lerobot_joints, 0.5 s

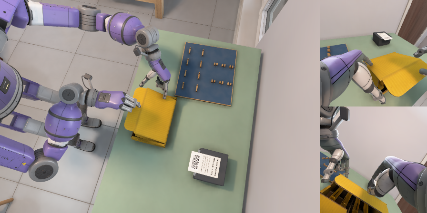R joints 60 16 -59 120 -30 -84 59, 538 7 168, 65 -1 -76, 76 0 65, 17, tips 15 25 124, 15 69 125, 6 44 75, -10 40 66. L joints 73 32 -35 78 76 -68 18, 594 106 100, -28 -56 -78, -95 29 13, 68, tips 15 12 123, 15 -98 126, 6 -44 74, -10 -40 66. Torso joints 419. Base. Camera 698 -223 912, -8 31 -95, 99 17 -3
{"right_j1.pos": 60.2, "right_j2.pos": 16.5, "right_j3.pos": -59.1, "right_j4.pos": 120.3, "right_j5.pos": -29.9, "right_j6.pos": -84.0, "right_j7.pos": 59.1, "right_grip.pos": 17, "right_thumb_x.pos": 15.0, "right_thumb_y.pos": 24.6, "right_thumb_z.pos": 124.0, "right_index_x.pos": 14.9, "right_index_y.pos": 68.9, "right_index_z.pos": 125.1, "right_middle_x.pos": 6.3, "right_middle_y.pos": 43.8, "right_middle_z.pos": 74.5, "right_ring_x.pos": -10.2, "right_ring_y.pos": 40.2, "right_ring_z.pos": 66.0, "left_j1.pos": 72.8, "left_j2.pos": 32.2, "left_j3.pos": -35.4, "left_j4.pos": 78.0, "left_j5.pos": 76.2, "left_j6.pos": -67.8, "left_j7.pos": 18.3, "left_grip.pos": 71, "left_thumb_x.pos": 15.0, "left_thumb_y.pos": 12.1, "left_thumb_z.pos": 122.9, "left_index_x.pos": 15.0, "left_index_y.pos": -98.5, "left_index_z.pos": 125.6, "left_middle_x.pos": 6.4, "left_middle_y.pos": -44.0, "left_middle_z.pos": 74.2, "left_ring_x.pos": -9.8, "left_ring_y.pos": -40.0, "left_ring_z.pos": 66.0, "t1.pos": 418.8, "forward.pos": 0.0, "left.pos": 0.0, "turn_left.pos": 0.0}

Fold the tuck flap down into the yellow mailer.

{"right_j1.pos": 60.3, "right_j2.pos": 11.3, "right_j3.pos": -61.0, "right_j4.pos": 115.7, "right_j5.pos": -36.6, "right_j6.pos": -87.0, "right_j7.pos": 60.9, "right_grip.pos": 18, "right_thumb_x.pos": 15.0, "right_thumb_y.pos": 24.4, "right_thumb_z.pos": 124.0, "right_index_x.pos": 14.6, "right_index_y.pos": 69.3, "right_index_z.pos": 125.2, "right_middle_x.pos": 6.2, "right_middle_y.pos": 43.7, "right_middle_z.pos": 74.7, "right_ring_x.pos": -10.2, "right_ring_y.pos": 40.0, "right_ring_z.pos": 66.3, "left_j1.pos": 72.8, "left_j2.pos": 32.3, "left_j3.pos": -35.6, "left_j4.pos": 78.0, "left_j5.pos": 75.9, "left_j6.pos": -68.1, "left_j7.pos": 18.8, "left_grip.pos": 68, "left_thumb_x.pos": 15.1, "left_thumb_y.pos": 12.0, "left_thumb_z.pos": 123.4, "left_index_x.pos": 13.2, "left_index_y.pos": -92.8, "left_index_z.pos": 126.9, "left_middle_x.pos": 6.4, "left_middle_y.pos": -44.0, "left_middle_z.pos": 74.1, "left_ring_x.pos": -9.8, "left_ring_y.pos": -39.9, "left_ring_z.pos": 65.7, "t1.pos": 418.6, "forward.pos": 0.0, "left.pos": -0.1, "turn_left.pos": 0.0}
